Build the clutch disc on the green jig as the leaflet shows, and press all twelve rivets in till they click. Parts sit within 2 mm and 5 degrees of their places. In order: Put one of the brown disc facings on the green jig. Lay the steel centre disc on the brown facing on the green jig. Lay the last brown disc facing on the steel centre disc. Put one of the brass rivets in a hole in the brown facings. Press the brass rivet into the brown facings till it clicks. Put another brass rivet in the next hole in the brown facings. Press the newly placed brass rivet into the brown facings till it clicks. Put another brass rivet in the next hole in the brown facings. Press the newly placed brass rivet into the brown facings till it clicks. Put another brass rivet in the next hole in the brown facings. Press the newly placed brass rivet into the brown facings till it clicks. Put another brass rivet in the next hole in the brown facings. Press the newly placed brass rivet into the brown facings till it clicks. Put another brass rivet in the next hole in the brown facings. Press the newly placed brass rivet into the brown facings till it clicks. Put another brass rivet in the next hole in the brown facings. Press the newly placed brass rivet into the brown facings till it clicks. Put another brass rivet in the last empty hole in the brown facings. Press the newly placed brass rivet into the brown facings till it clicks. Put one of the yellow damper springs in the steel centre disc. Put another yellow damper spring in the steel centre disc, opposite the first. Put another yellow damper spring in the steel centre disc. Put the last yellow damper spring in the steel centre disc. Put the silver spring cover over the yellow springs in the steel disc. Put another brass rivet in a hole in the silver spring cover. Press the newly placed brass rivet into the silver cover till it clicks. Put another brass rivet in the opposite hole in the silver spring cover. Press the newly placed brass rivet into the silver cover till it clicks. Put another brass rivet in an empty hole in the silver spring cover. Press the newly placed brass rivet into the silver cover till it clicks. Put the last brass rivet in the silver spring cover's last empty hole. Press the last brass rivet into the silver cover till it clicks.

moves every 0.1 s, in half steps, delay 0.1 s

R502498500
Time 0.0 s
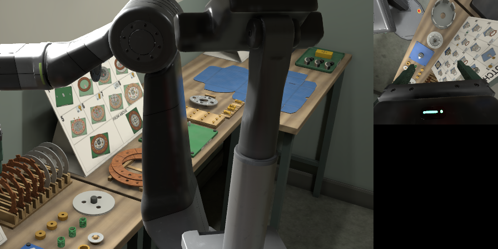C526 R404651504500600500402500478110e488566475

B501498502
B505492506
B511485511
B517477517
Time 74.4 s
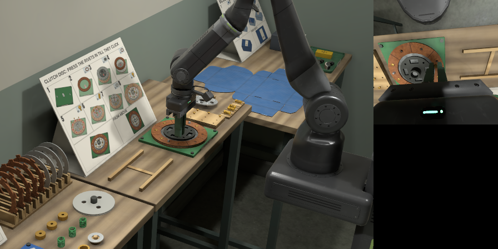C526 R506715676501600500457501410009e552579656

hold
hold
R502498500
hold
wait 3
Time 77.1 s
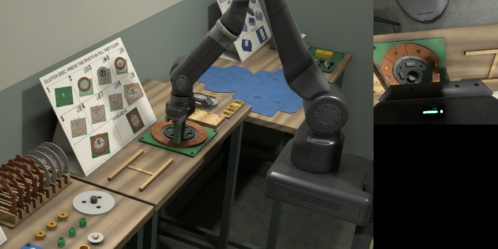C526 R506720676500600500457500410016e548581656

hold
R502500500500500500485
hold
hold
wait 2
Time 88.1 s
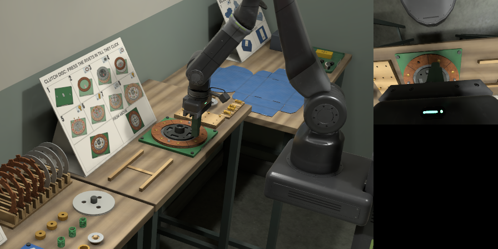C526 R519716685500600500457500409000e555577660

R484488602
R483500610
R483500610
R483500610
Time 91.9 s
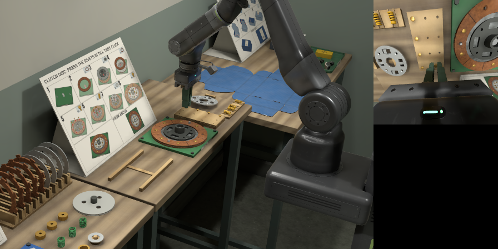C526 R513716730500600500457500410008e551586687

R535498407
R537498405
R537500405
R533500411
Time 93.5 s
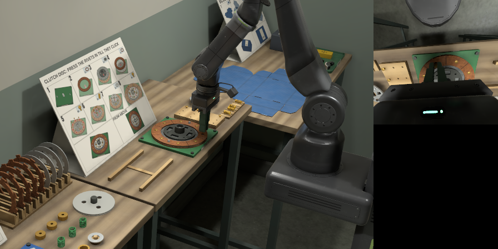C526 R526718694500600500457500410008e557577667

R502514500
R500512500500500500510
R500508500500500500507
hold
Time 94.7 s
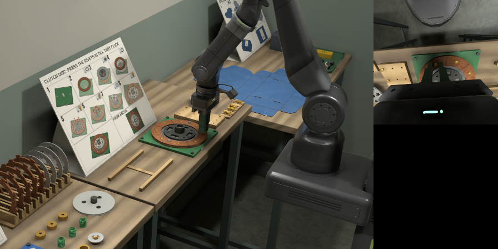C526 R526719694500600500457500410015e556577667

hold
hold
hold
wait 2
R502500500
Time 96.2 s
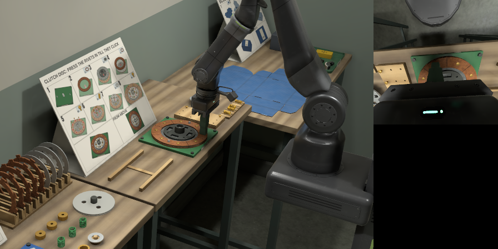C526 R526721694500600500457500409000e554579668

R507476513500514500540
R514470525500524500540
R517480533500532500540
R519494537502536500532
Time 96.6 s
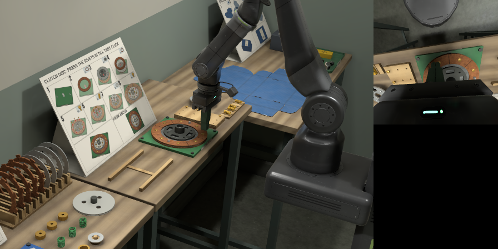C526 R527717697500600500449500414010e559576668

R519500539502536500500
R519500539500538500500
R519498537500538500500
R519498537500536500500
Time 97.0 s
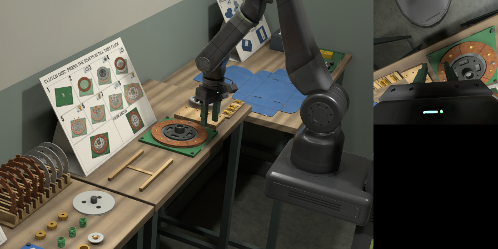C526 R531716705500600500427500432042e561576673

R521500536500536500500
R521500536502538500500
R519500537502536500500
R519498539500536500500
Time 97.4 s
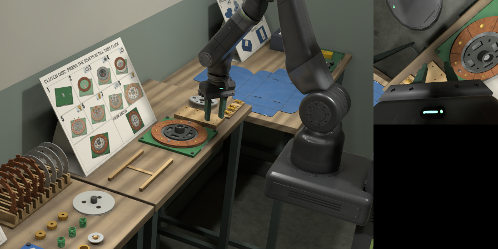C526 R535716713500600500410500456042e562577678

R519498539500536500500
R519500537502536500500
R519500537502538500500
R519498537500538500500
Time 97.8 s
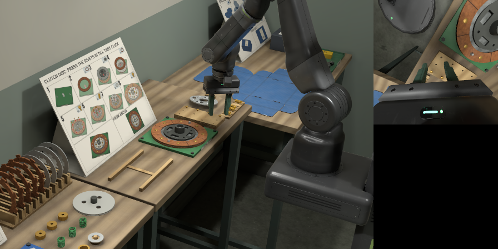C526 R539717722500600500402500482042e564578683

R519498537500536500500
R521500536500536500500
R519500537500536500500
R519500537502536500500
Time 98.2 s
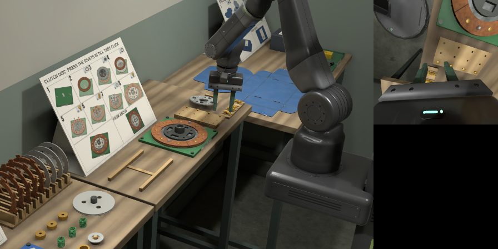C526 R543716731500600500401500511042e566579688

R519500535502536500500
R517502533500534500500
R514508523500524500500
R509510513502514500500
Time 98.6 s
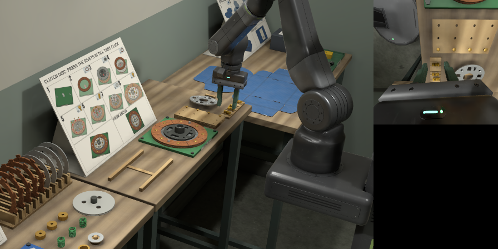C526 R547717739500600500407500537042e567580693

R504506506
R502500500500502500500
R500498498
hold
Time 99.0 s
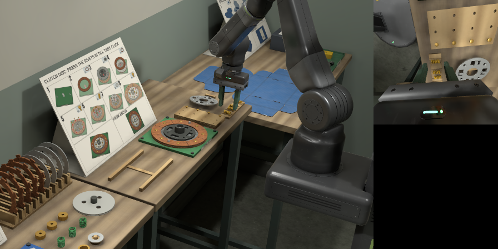C526 R548718741500600500410500543042e567581695

hold
hold
R502500496
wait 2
R500498498
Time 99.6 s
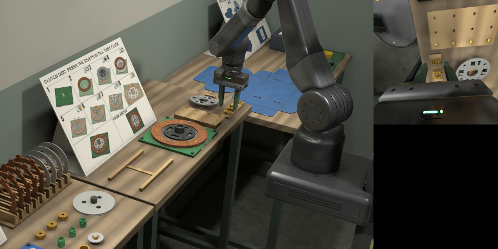C526 R548719740500600500410500543042e567581695

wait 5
R502506496
R500516496
R500520496
R500516496
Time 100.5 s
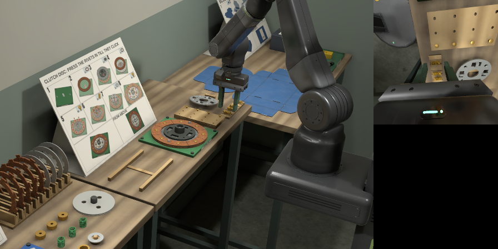C526 R548720740500600500410500543042e566582696

R502508496
R502502498
hold
R500498498500500500460
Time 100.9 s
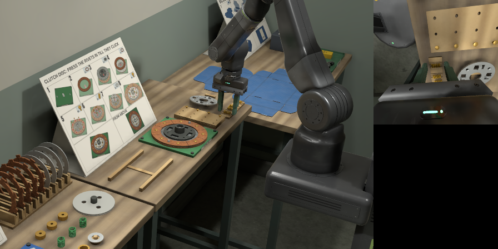C526 R548723740500600500410500543042e565583697

R500498498500500500460
R502498498500500500460
R502498498500500500461
hold
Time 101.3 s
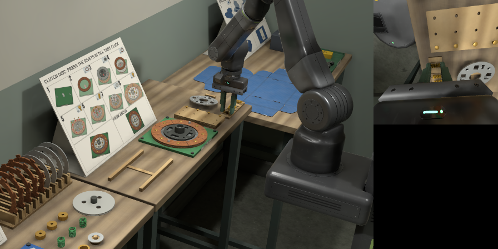C526 R548723740500600500410500543023e565583697

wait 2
R502488498
R500472496
R491450487
R478438472
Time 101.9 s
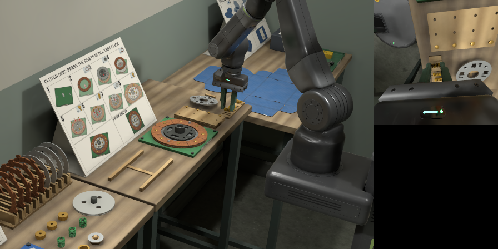C526 R548719739500600500410500543023e566582696

R458454447
R440480426
R433494417
R433498417
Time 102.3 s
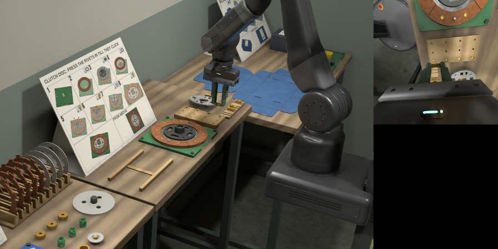C526 R537711727501600500410501543023e567576684

R433500417
R433500417
R433500417
R431500417
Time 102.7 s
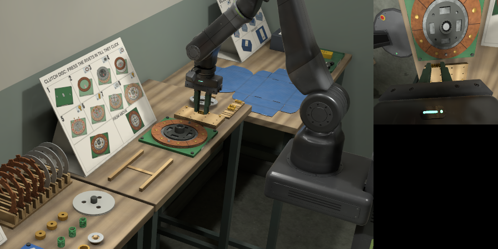C526 R522711709501600500410501543023e561576674

R431500417
R436502421
R447514434
R460526451
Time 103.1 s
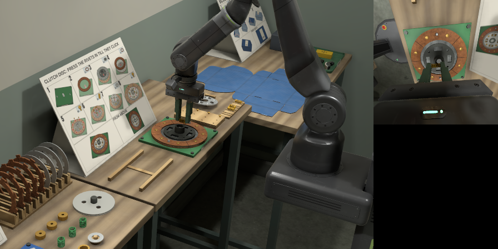C526 R508711691501600500410500543023e555577664

R478532474
R493530492
R502518500
hold
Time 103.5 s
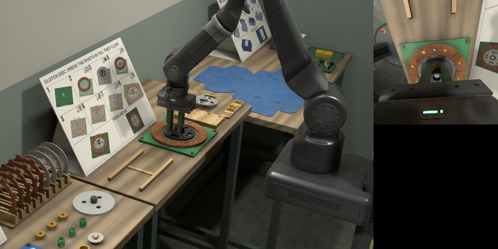C526 R503718687501600500410501543023e548581662

hold
hold
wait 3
R504498502
hold
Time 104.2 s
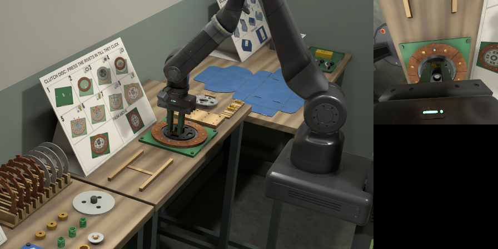C526 R503718687500600500410500543023e548582662

hold
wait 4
R500502498
R500506498500498500500
R500508498
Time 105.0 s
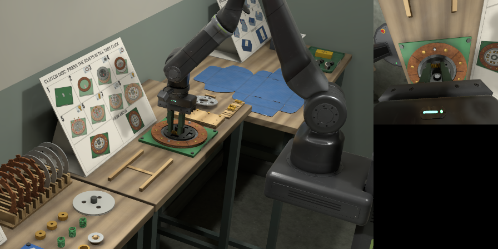C526 R503718687500600500410500543023e547582662

R502508500
R502508500
R502506500
R502504500
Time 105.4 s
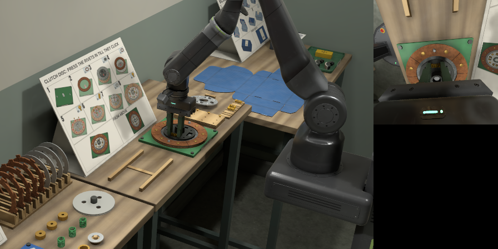C526 R503720687501600500409501542023e546583662

hold
hold
R502500500
R500500500500500500510
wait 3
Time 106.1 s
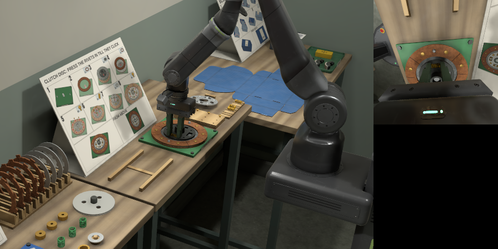C526 R503721687501600500409501542023e545583662

hold
hold
R502494500
R502482502
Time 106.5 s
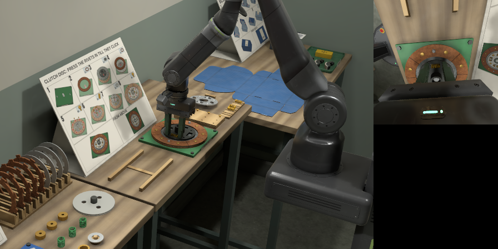C526 R503721687501600500409501542033e545584662

R506466506500500502509
R524454524
R542452549
R558470572
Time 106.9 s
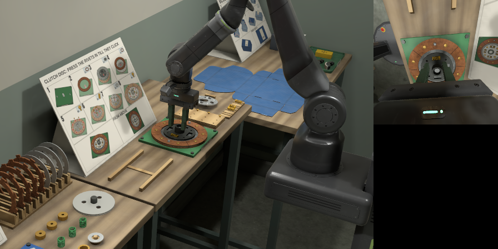C526 R506713690500600500409500542033e551580663

R567490585
R571498589
R571498587
R573500587
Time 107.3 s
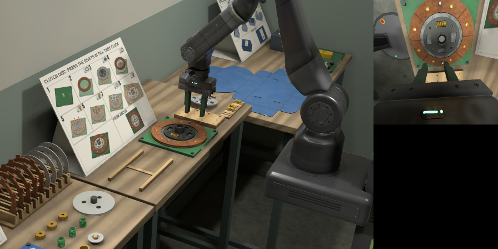C526 R520711709499600499409500543042e559577672

R573500587502500498500
R571500587
R571500589
R571500589
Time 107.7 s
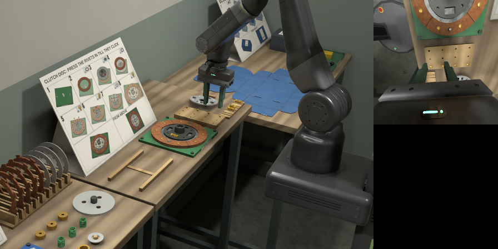C526 R536711728500600499409500543042e565577682

R569502585
R562514573
R549526560
R527534534
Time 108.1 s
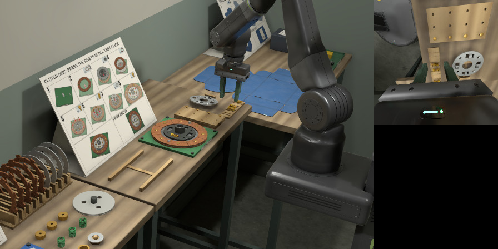C526 R550713746500600499410500543042e571579694

R509534509
R502520498
hold
R500498498
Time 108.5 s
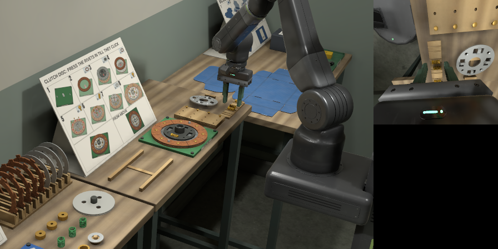C526 R552719749500600500409500542042e569583700

hold
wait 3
R500498496
hold
R500498498
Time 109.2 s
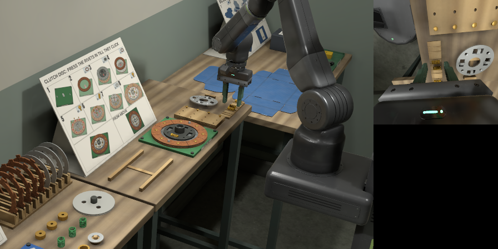C526 R552719748500600500409500543042e569583700

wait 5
R502506498
R500514496
R500518496
R500518496
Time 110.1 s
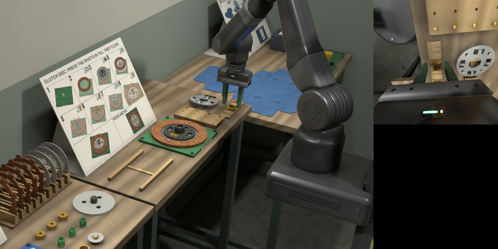C526 R552720748500600500410500543042e568584701

R502510496
hold
hold
R500498498500502500460
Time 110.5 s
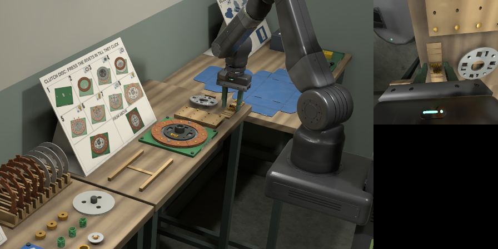C526 R552723748500600500409500543042e567585702

R500498498500502500460
R500500498500500500460
hold
R502498498500500500464
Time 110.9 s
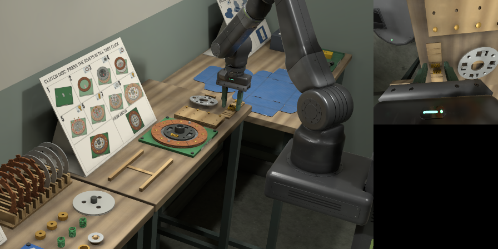C526 R552723748500600500410500543037e567585702

hold
R502496498
R500486498
R498474496
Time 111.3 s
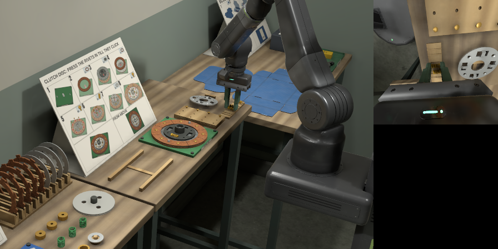C526 R552723748500600500410501543023e567585702

R487456483
R471446464
R453460443
R438484429
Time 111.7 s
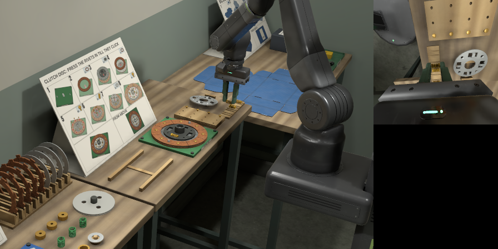C526 R548714744500600500410500543023e569580695

R432496421
R429498419500500502500
R431500419
R432500421
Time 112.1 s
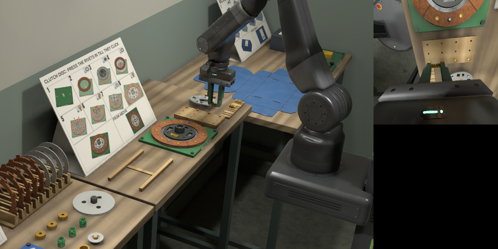C526 R534712728501600500410500543023e564578684

R430498421
R432500421
R438508429
R447516440
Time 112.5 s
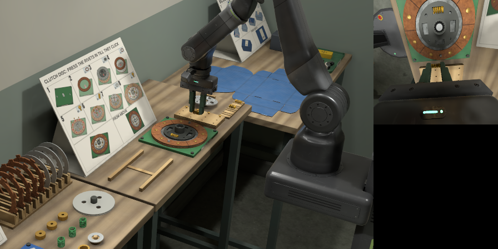C526 R518712711500600501410500543023e558578674

R467524464
R489528487
R502518498
hold
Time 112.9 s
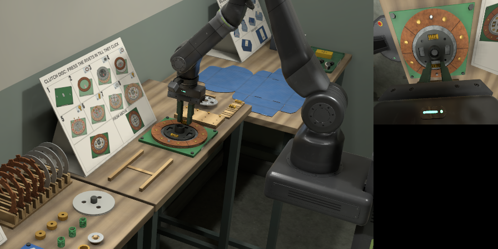C526 R511717702500600500410500543023e551581671

hold
hold
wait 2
R502500502
hold
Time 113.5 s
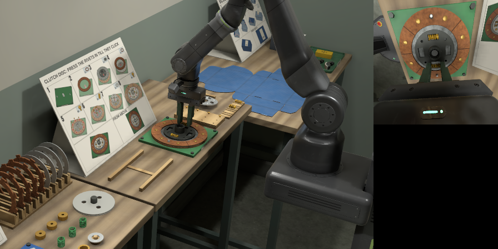C526 R511718702500600500410500543023e550581671

hold
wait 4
R502500498
R502504498500498500500
R502508498
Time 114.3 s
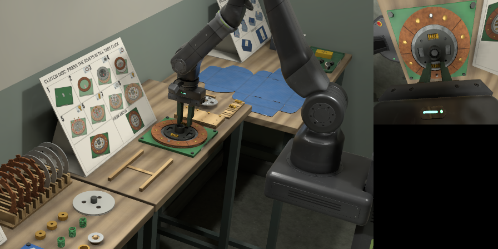C526 R511718702500600500410500543023e550582671

R502508498
R502508498
R502506500
R502504500
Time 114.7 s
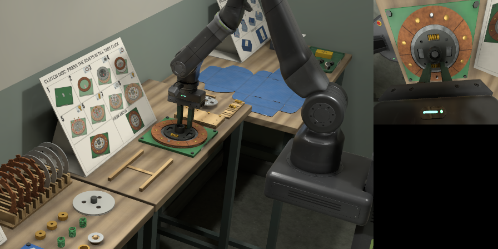C526 R511720702500600500409500542023e549583672

hold
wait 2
R500498500
R498498500500500500510
hold
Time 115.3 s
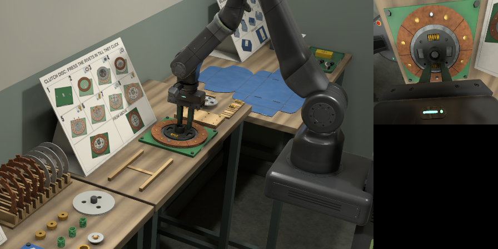C526 R511721702500600500409500542023e548583672

hold
hold
hold
hold
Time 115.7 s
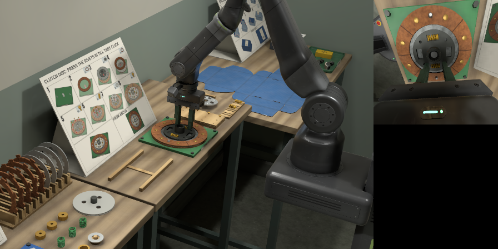C526 R510721702500600500409500542033e548583672

R502496500
R504484500
R506472504500500500509
R524468526
R546472551
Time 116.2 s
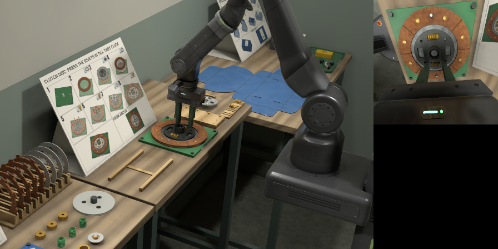C526 R511718703500600500409500542033e550581671

R559482568
R566494575
R570500579
R570498579
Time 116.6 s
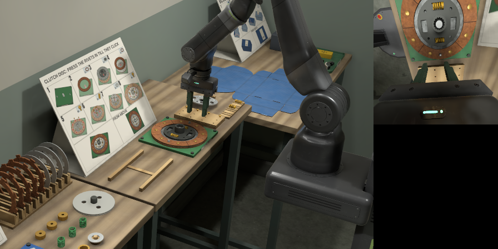C526 R522714717500600500409500542042e558579678

R570498579
R570500579
R570500577
R568500577
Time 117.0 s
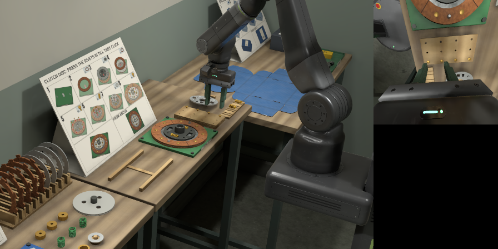C526 R538714734500600499409500542042e565579689

R566504573
R557510566
R537518541
R515524517
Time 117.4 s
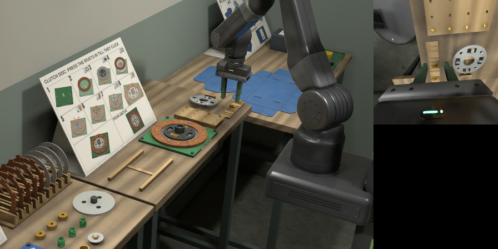C526 R552715751500600499409500542042e570582699

R504516502
hold
hold
hold
